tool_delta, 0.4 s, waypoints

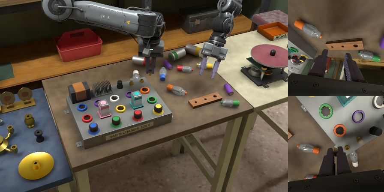R 37 745 1061, 0 100 -1, -100 0 3, 11. L 273 783 1087, -28 80 -53, 96 20 -20, 40. Base. Camera 880, 1 64 77, 100 -2 0

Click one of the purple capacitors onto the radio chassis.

R478527523500500408489 L531569489480544479500 B500500500
